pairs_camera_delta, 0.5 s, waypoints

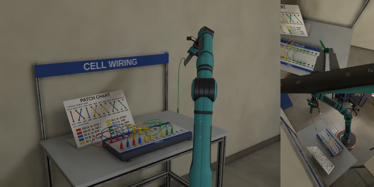R 315 -216 1805, -46 72 52, 50 -27 82, 11. Camera 694, -2 -97 -24

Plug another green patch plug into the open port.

position x=+43 y=+14 z=+38 rotation rx=-0.3 ry=+3.9 rz=+6.5 grip=-11
